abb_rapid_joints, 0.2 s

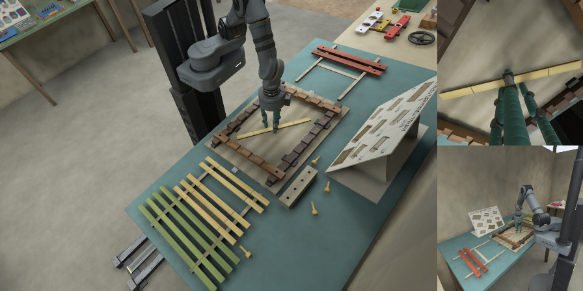R joints -71 97 41 109 -8 35 -29, 438 -4 16, 0 0 -100, -9 -100 0, 43. Torso joints 759. Base. Camera 898 -584 869, -53 33 -78, 70 69 -18
MoveAbsJ [-71.5,96.7,41.0,109.1,-8.3,34.6,-29.4], vmax, fine, tool0;
g_MoveTo 42.5;
Set_torso [758.7];
Set_base [0.0,0.0,0.0];

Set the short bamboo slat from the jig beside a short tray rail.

MoveAbsJ [-71.4,96.7,40.9,109.1,-8.3,34.7,-29.5], vmax, fine, tool0;
g_MoveTo 19.6;
Set_base [0.0,-0.1,0.0];
